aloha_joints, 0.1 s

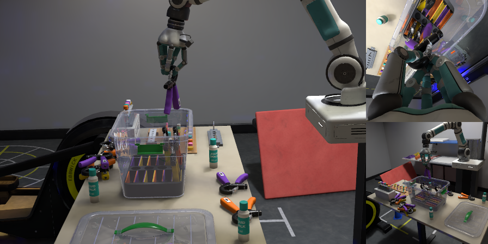R joints 16 20 87 5 60 -1, 651 -153 401, 23 1 -97, 93 -30 22, 14, tips 0 -27 146, 11 -5 148, 6 6 151, -6 7 151, -1 -4 148. Torso joints 691. Base. Camera 569 1751 718, 2 -97 -26, -100 -1 -3
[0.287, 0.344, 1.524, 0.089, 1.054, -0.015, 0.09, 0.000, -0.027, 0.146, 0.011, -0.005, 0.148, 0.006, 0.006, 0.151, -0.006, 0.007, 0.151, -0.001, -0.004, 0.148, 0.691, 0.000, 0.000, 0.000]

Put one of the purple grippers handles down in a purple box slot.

[0.306, 0.470, 1.416, 0.116, 0.982, -0.320, 0.00, 0.000, -0.025, 0.146, 0.002, -0.001, 0.143, -0.002, -0.003, 0.145, 0.002, -0.003, 0.145, 0.002, 0.001, 0.146, 0.691, 0.000, 0.000, 0.000]
